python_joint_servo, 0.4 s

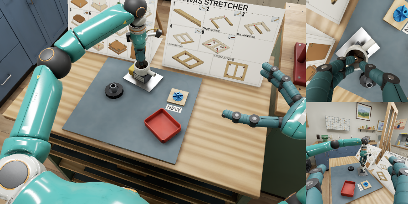R joints 70 47 38 122 107 -90 86, 412 -206 371, 37 93 -8, 93 -36 12, 126, tips 0 -75 146, 12 74 147, -12 74 147. L joints 121 49 -73 58 -86 100 -114, 649 183 128, 4 3 -100, -87 -49 -5, 8, tips 0 13 146, 12 -12 147, -12 -13 147. Torso joints 388. Base. Camera 16 -164 808, 54 26 -80, 38 -92 -5
right.servo_j([1.220, 0.828, 0.666, 2.136, 1.865, -1.577, 1.498])
right.gripper.move(0.126)
right.move_thumb(0.000, -0.075, 0.146)
right.move_index(0.012, 0.074, 0.147)
right.move_middle(-0.012, 0.074, 0.147)
left.servo_j([2.111, 0.853, -1.266, 1.008, -1.509, 1.753, -1.995])
left.gripper.move(0.008)
left.move_thumb(0.000, 0.013, 0.146)
left.move_index(0.012, -0.012, 0.147)
left.move_middle(-0.012, -0.013, 0.147)
torso.move(0.388)
base.move(0.000, 0.000, 0.000)

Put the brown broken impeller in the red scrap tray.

left.servo_j([2.112, 0.843, -1.267, 0.993, -1.512, 1.752, -2.019])
left.gripper.move(0.009)
left.move_thumb(0.000, 0.014, 0.146)
